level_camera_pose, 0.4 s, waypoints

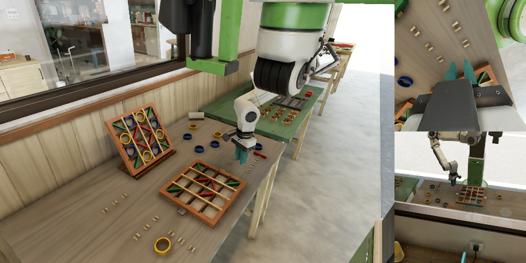R 200 582 751, 0 100 0, 54 0 -84, 20. Base. Camera 650, 1 51 86, 100 -2 0
R550645438500600500554500416020 B500500500

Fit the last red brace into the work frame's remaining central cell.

R562645449500600500511500401020
